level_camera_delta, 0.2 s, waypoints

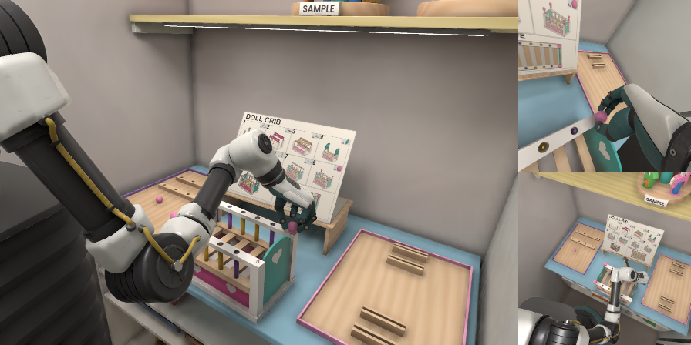R 95 421 660, -1 100 1, 100 1 6, 18, tips 16 30 124, 24 63 125, 6 63 125, -10 41 57, -22 42 51. Base. Camera 601, 1 40 92, 100 -3 0

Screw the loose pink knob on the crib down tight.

R501500500498559500485t500511497i499494499m499494498r499500500l500500501 B500500500
